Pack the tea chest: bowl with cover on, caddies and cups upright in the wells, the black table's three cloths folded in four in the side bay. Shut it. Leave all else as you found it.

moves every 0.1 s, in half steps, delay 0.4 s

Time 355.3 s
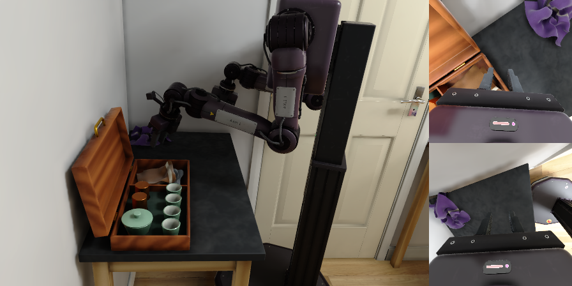C525 R507622588476597504596525486037e608590579 L452624517467591524559500581035e555594480

L493500551499520506500e474502504
L497500525500510502500e480502502
Le488500503
hold
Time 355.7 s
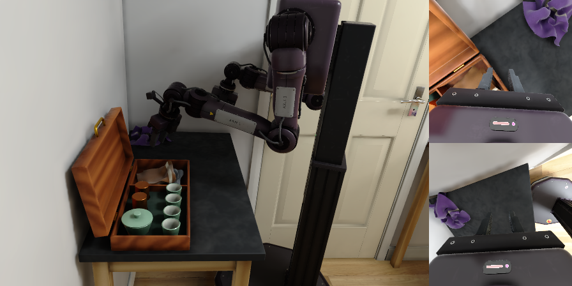C525 R507622588476597504596525486037e609590579 L452624519467591526561500580035e555594481

Le487500499
L500500502500502500500
L496502526500512502500e472502502
L490504556499524504500e459500509
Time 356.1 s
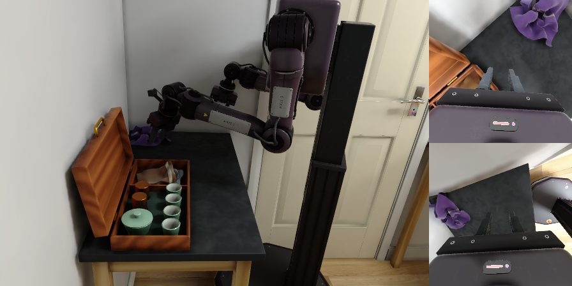C525 R507622588476597504596525486037e608590579 L450624526467590528568501574035e551594481

L485508569494530501500e447496520
L485512569490530494500e435490531
L485516569488528490500e430484536
L482518568488526490500
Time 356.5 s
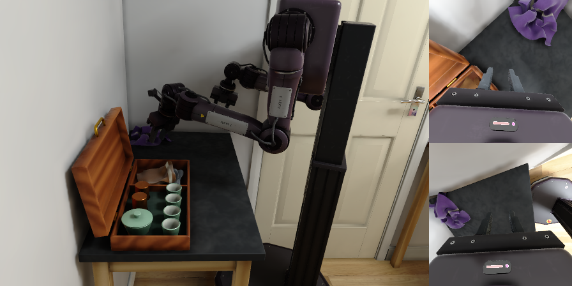C525 R507622588476597504596525486037e608590579 L450624528468590530570502571035e547594480

L482518566488526492500
L482516564488526492500
L485516559488524492500e422464534
L485514553488522492500
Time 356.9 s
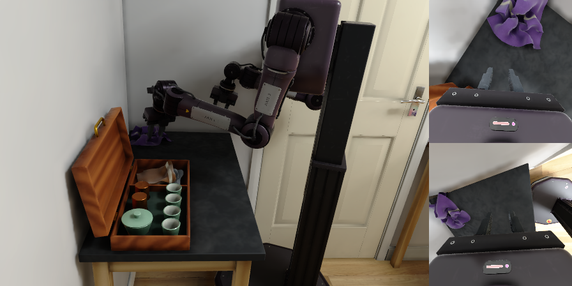C525 R507622588476597504596525486037e609590579 L446627543477593529584503554035e534592486

L488510538492518494500
L495504524497512497500
L500500508
hold
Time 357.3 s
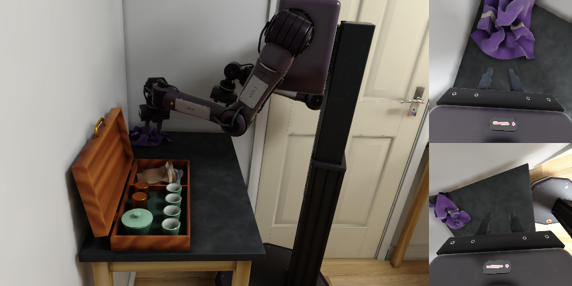C525 R507622588476597504596525486037e609590579 L442632558489597524593502536035e518586493

L502498498500500500500
hold
hold
L500502500
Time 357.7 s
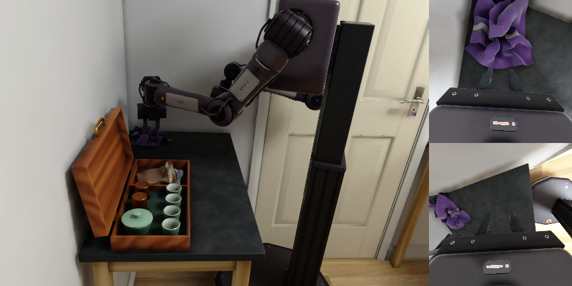C525 R507622588476597503596525486037e609590579 L440634564494598520596500527035e511581497

L500506502
L501514504498498500500
L499520506
L499524506496498499500
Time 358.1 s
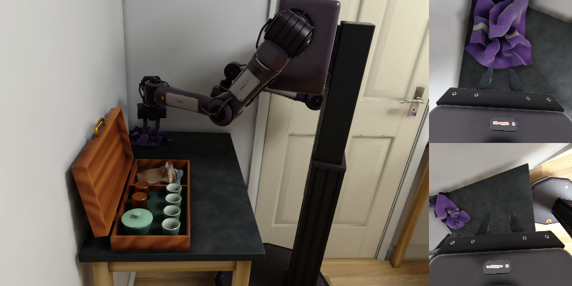C525 R507622588476597504596525486037e609590579 L440634564494598520596500527035e511581498

L497526507
L500528508498498500500
L501528506
L501524506500500500500
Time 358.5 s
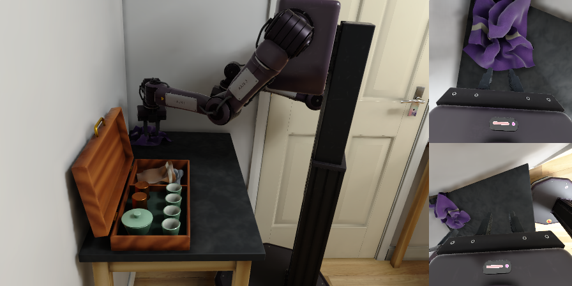C525 R507622588476597504596525486037e609590579 L440636565494598519596500528035e509580497

L501522504
L500516502
L502510500
hold
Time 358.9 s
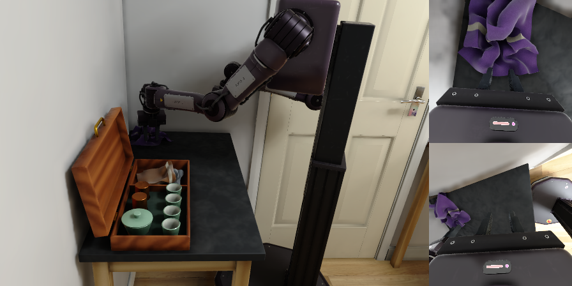C525 R507622588476597503596525486037e609590579 L439643567494598517596500529035e506578498

hold
L502498498
hold
hold
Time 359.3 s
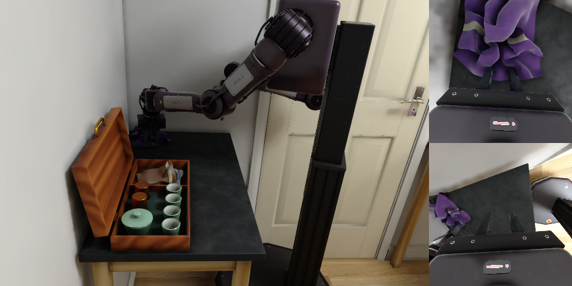C525 R507622588476597504596525486037e609590579 L439647568495598517596500529035e505577498

L502500498
hold
L502500500
L502502500500500500495
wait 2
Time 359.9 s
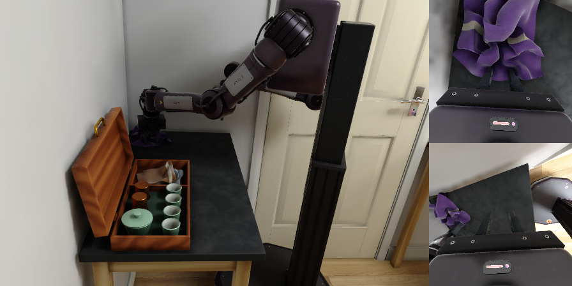C525 R507622588476597503596525486037e609590579 L439648568495598517596500529035e505577498

hold
L502502498500500500494
hold
hold
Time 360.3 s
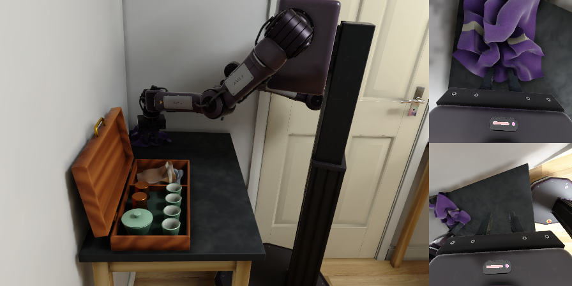C525 R507622588476597504596525486037e609590579 L439648568495598517596500529030e504576499

hold
L503504497500500500494
hold
L503502497
hold
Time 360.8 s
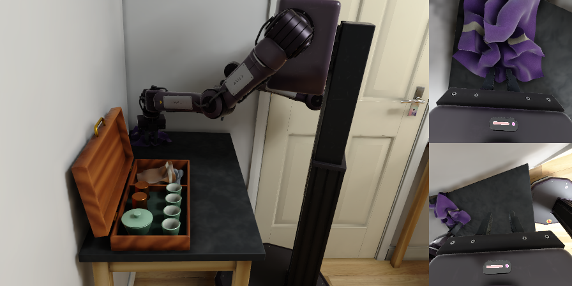C525 R507622588476597504596525486037e609590579 L439648568495598517596500529024e504576499

L503504497500500500494
hold
L503502497
hold
L502504498500500500494
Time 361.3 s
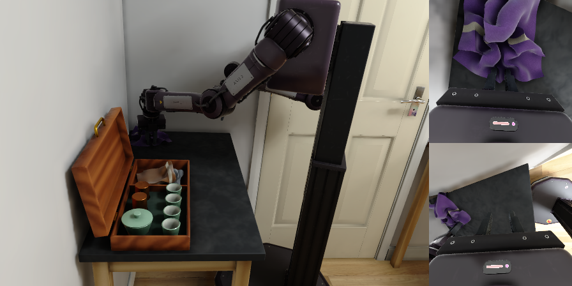C525 R507622588476597503596525486037e609590579 L439648568495598517596500529013e504576499

L503504497500500500494
hold
hold
hold
hold
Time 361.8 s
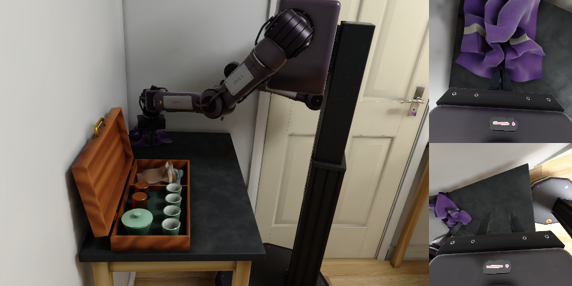C525 R507622588476597504596525486037e609590579 L438648568495598517596500529004e504576499

L503504497
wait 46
L503506497
hold
L503504497
hold
hold
hold
hold
L505496497500500500497
L511492493
L516484490500498500500
L522478487500496500505
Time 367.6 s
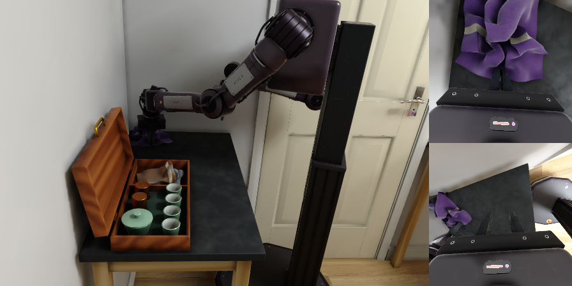C525 R507622588476597504596525486037e609590579 L439648568495598517596500529004e504576499

L531478485500496500500
L539482483500494500500
L544488484502494500500
L544492486502494500500
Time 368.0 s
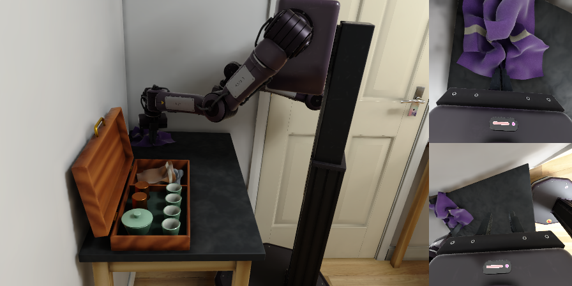C525 R507622588476597503596525486037e609590579 L441646567494598517596500530003e507579497

L542494486502494500500
L542494486502494500500
L544496484502494500500
L544496484502494502500
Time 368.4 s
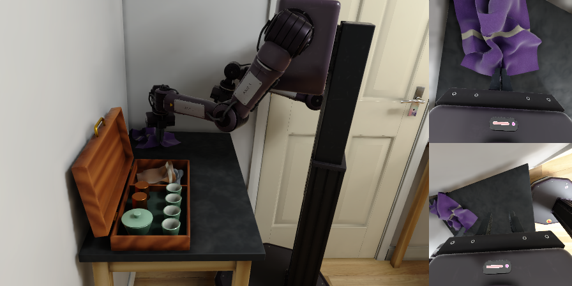C525 R507622588476597503596525486037e609590579 L449642564494598517594500534003e515585494

L543496482500492502500
L541498481500492500500
L540500479502492500500
L540500477502492502500
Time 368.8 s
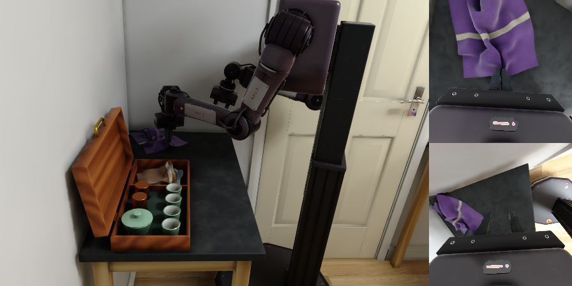C525 R507622588476597503596525486037e609590579 L458641561493598519592500538003e525589490

L539500475502492502500
L539500475502492500500
L537502475502492500500
L537502475502492502500
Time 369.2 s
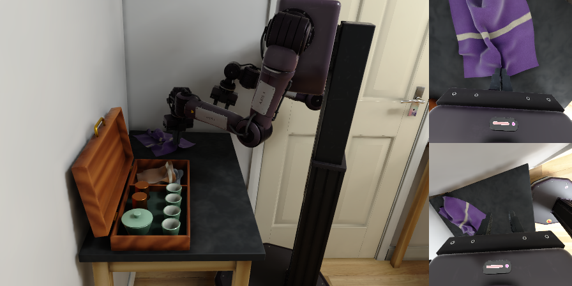C525 R507622588476597503596525486037e609590579 L467641557491598519590500544003e533593485

L537502473502492502500
L537502471500490500500
L536504469500490500500
L534504468500490500500
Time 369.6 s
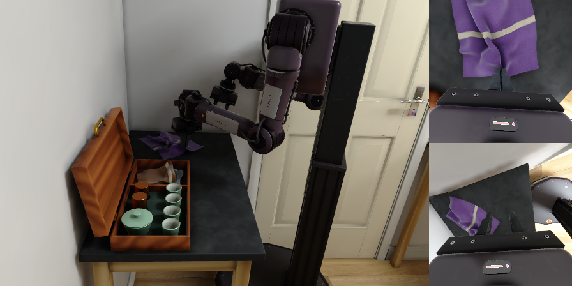C525 R507622588476597503596525486037e609590579 L475641551489597520587500549003e541595478

L532504468500490500500
L529504467500490500500
L529504465500490500500
L529506465500490500500
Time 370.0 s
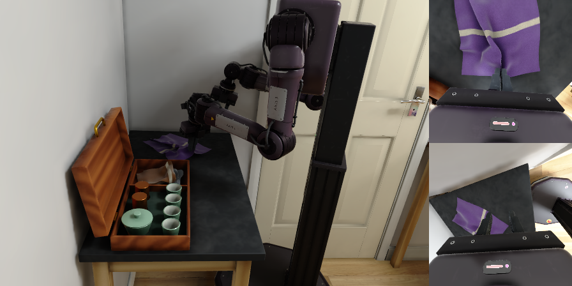C525 R507622588476597503596525486037e608590579 L483642545487597520583500555003e548595469

L527506467500490500500
L524504472500492500500
L518502480500494500500
L511502485500496500500
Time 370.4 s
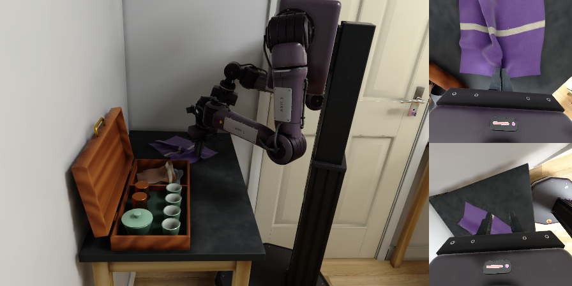C525 R507622588476597504596525486037e608590579 L490643538485597519579500562003e553594460

hold
hold
L502498500
hold
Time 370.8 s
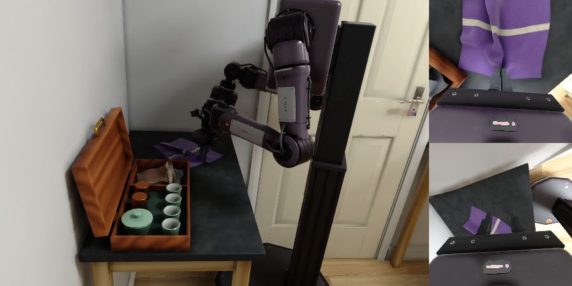C525 R507622588476597504596525486037e608590579 L494644533484597518575500566003e556592452

hold
R495500497502498498500
R487504497502494498500
R474510496502488498500
R464514494501484496500
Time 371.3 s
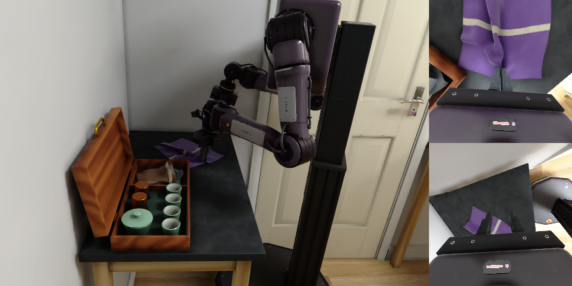C525 R507622588476597504596525486037e608590579 L494644532484597518575500566003e556591451

R455516492501480494500
R449518491501478494500
R449518491503478493500
R449518491503478495500
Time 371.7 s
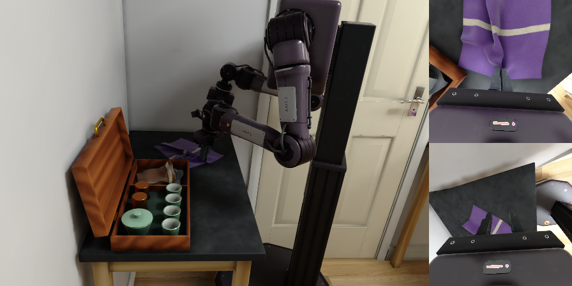C525 R504624587477597503597523491037e604592579 L494644532484597518575500566003e556591451

R451518491501478496500
R450520489501478494500
R452522488502476491500
R454526488502474491500
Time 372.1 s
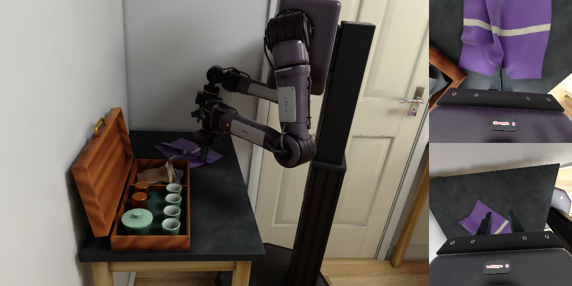C525 R492628585483598501598517508037e591594578 L494644532484597518575500566003e556591451

R458528487502474491500
R460528486504472489500
R464528488503470487500
R469530491502472489500
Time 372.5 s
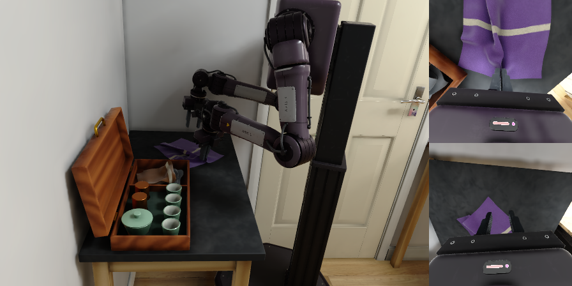C525 R480633583488599500596511526037e577595578 L494644532484597518575500566003e556591451

R475532491501482494500
R482530494502492498500
R491526496500496500500
R500518500
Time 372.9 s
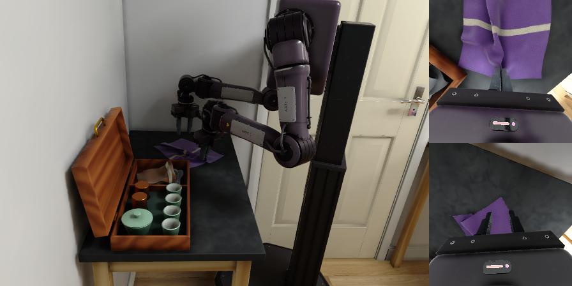C525 R471640580498600500588502547037e564593578 L494644532484597518575500566003e556591451

R502508500500500500500
hold
hold
hold
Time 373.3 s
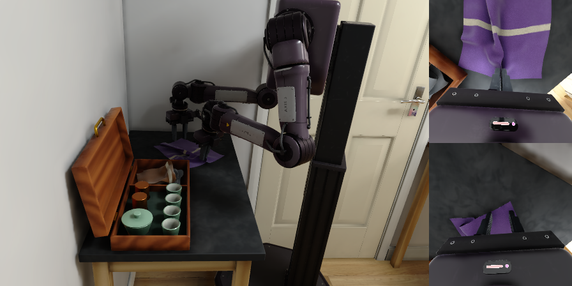C525 R468647579500600500585500553037e559591579 L494644532484597518575500566003e556591451

hold
hold
R502498502
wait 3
R504500499
R502502500
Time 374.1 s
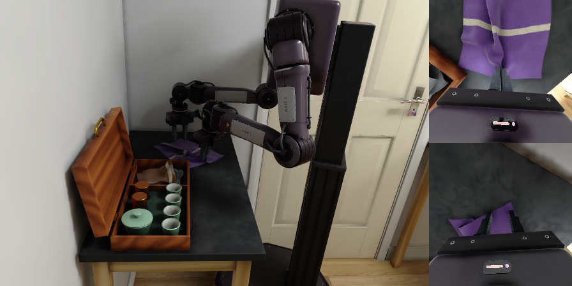C525 R468647579500600501585499552037e558591579 L494644532484597518575500566003e556591451

R504502501
R507502503
R512504506
R516502507
R520500508498500500497
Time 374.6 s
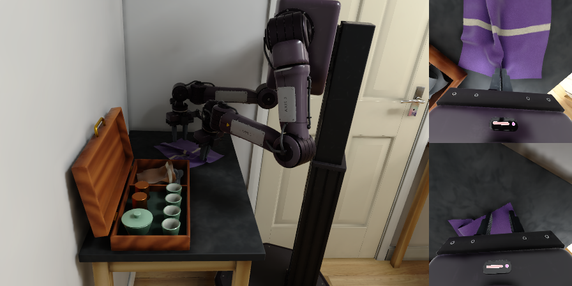C525 R468648579500600501585499552037e559591579 L494644532484597518575500566003e556591451

R525502509498500500496
R527502510500500500509
R527502510
R527502510500500500500
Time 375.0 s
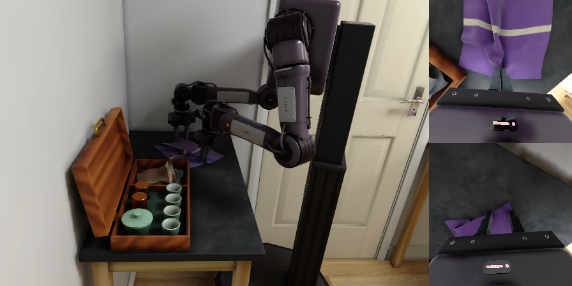C525 R470648581500600500585500552037e561592579 L494644532484597518575500566003e556591451

R527502510
R526502508
R526502508
R528502506
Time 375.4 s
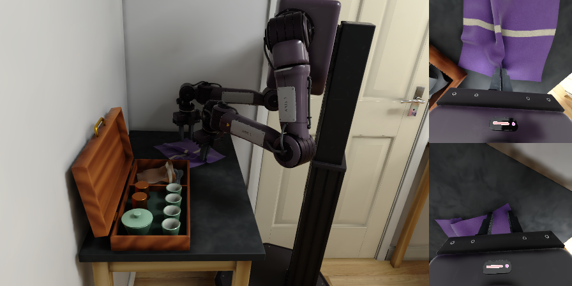C525 R475648583500600500585500553033e565593579 L494644532484597518575500566003e556591451

R528502506
R528502506
R528502506
R528502504
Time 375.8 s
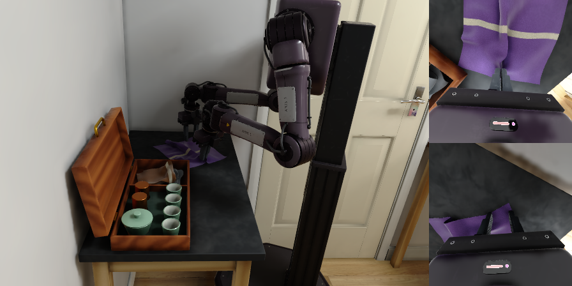C525 R481648584500600500585500553036e571594578 L494644532484597518575500566003e556591451

R526502504
R521504503
R515502503
R510502500
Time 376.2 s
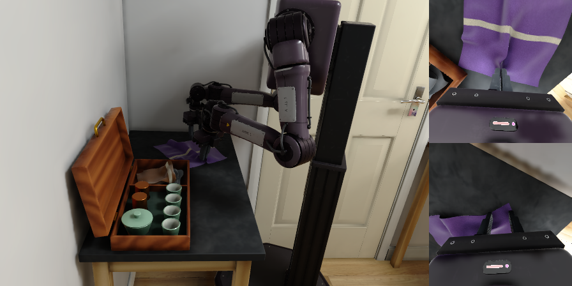C525 R486648585500600500585500553036e576595578 L494644532484597518575500566003e556591451

hold
hold
hold
R502496500
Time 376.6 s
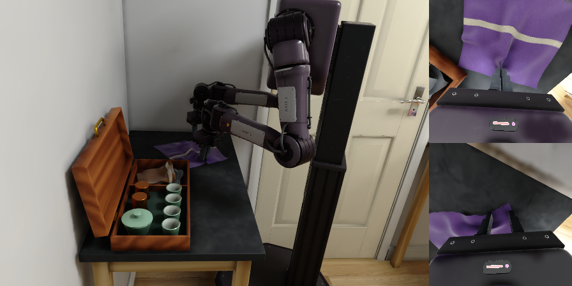C525 R490648586500600500585500553036e580595577 L494644532484597518575500566003e556591451

R500490500
R498480498
R493474495
R483474487500504500500
R473480481500506500500
R471486480500508500500
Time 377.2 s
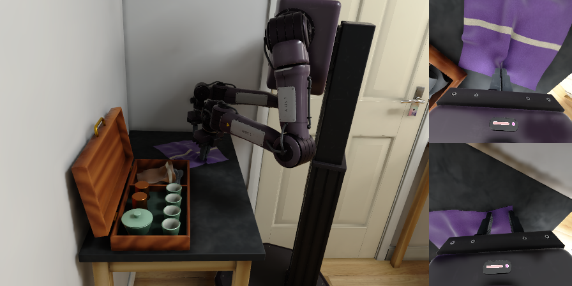C525 R490648586500600500585500553036e580595577 L494644532484597518575500566003e556591451

R470488478500508500500
R468490476500508500500
R468494476500508502500
R468498478500508502500
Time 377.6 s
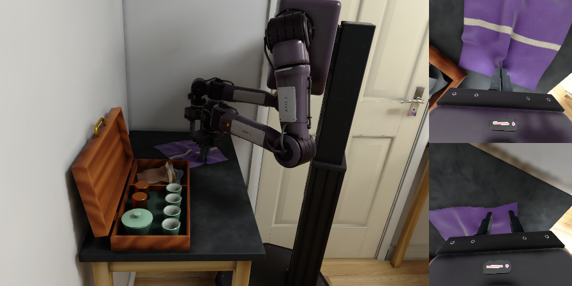C525 R486643584500600500586500551036e576595577 L494644532484597518575500566003e556591451

R468500478500508500500
R471500480500506500500
R474502483500506500500
R481502488
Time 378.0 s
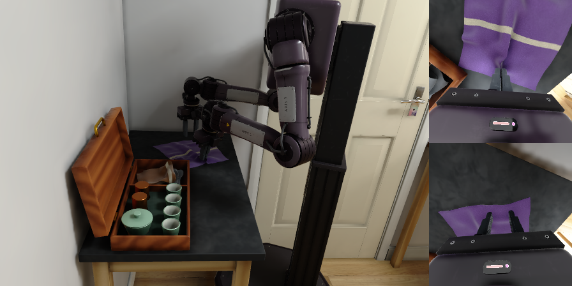C525 R480641579500600500589500546036e569594578 L494644532484597518575500566003e556591451

R490500492500504502500
R497498497
hold
hold
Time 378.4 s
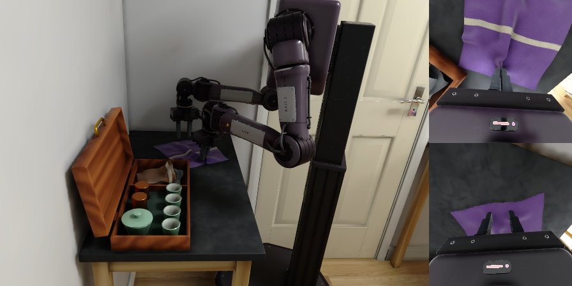C525 R472641575500600500592499540036e562593578 L494644532484597518575500566003e556591451

R502500500
hold
hold
R502502500500498500500
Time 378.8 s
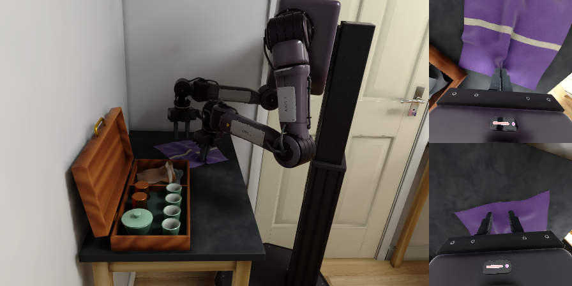C525 R470642574500600501592500538036e561592578 L494644532484597518575500566003e556591451

R502506502
R500512502498496500500
R500518502498494500500
R500520502500494500500
R501518504500494500500
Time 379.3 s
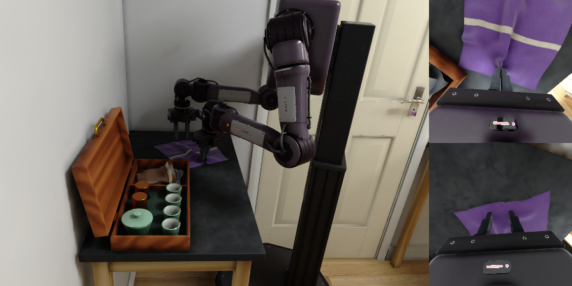C525 R470642573500600500592500539036e561592578 L494644532484597518575500566003e556591451

R498514502500494500500
R500508500
hold
R502500502
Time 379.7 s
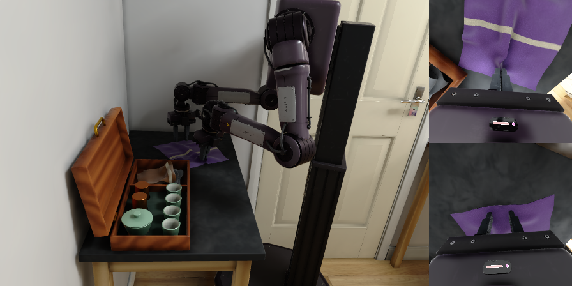C525 R470646574500600500590500543036e561592577 L494644532484597518575500566003e556591451

hold
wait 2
R502500500
R502502500
R502502500
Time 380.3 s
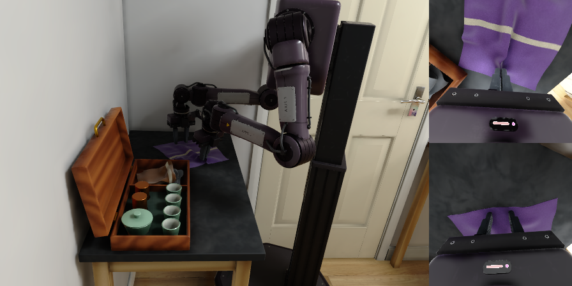C525 R470648574500600500589500545036e560592577 L494644532484597518575500566003e556591451

R502502500500500500494
hold
R502504500
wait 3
R502502500500500500493
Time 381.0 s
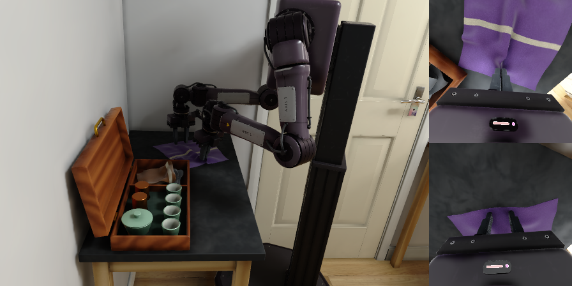C525 R470648574500600500589500545036e560592577 L494644532484597518575500566003e556591451

hold
hold
hold
R502504502500500500494
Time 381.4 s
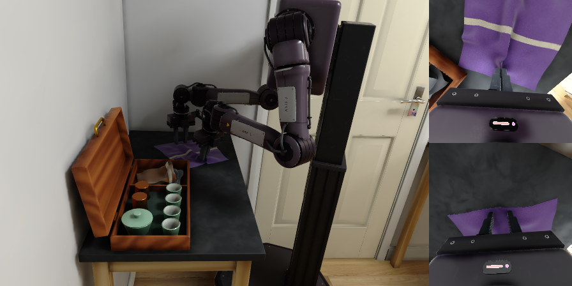C525 R470648574500600500589500545030e560592577 L494644532484597518575500566003e556591451

hold
R504504501500500500493
hold
R502502500500500500494
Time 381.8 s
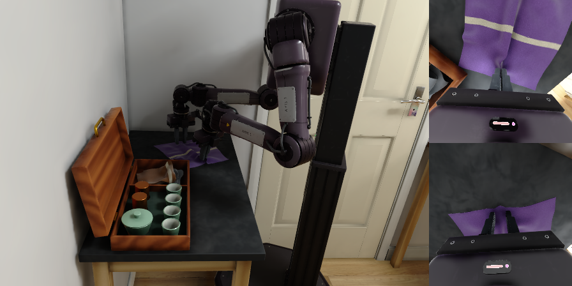C525 R470648574500600500589500545019e560592577 L494644532484597518575500566003e556591451

R502504500500500500494
R502504500500500500495
hold
hold
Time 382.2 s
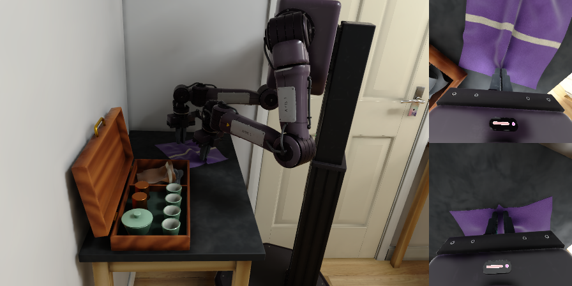C525 R470648574500600500589500545005e560592577 L494644532484597518575500566003e556591451

hold
hold
R504502501
hold
R502504500
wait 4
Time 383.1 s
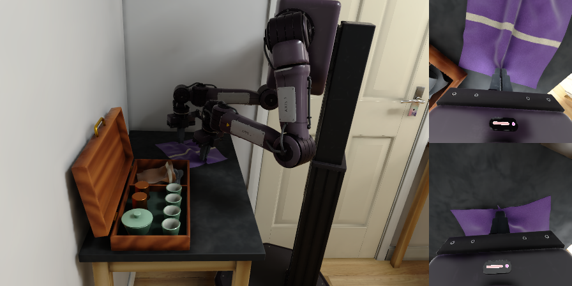C525 R470648574500600500589500545000e560592578 L494644532484597518575500566003e556591451

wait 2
R502498500
R502496500
R502488500
R504482501
R504484501
R502488500
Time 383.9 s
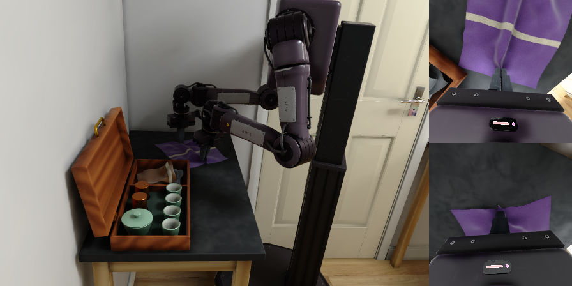C525 R470648574500600500589500545000e560592578 L494644532484597518575500566003e556591451

hold
hold
hold
R502498502498498498510
